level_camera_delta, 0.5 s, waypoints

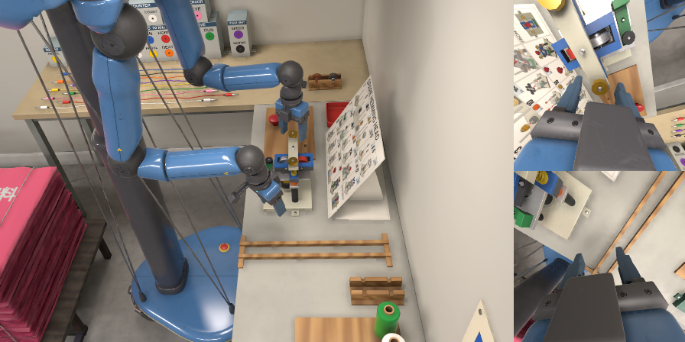R -48 1022 914, 20 97 17, 64 0 -77, 60. L 27 977 1177, 0 100 0, -80 0 61, 62. Base. Camera 1175, -6 69 72, 100 9 0

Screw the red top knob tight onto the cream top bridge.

R500500500 L498467505500479500500 B500500500
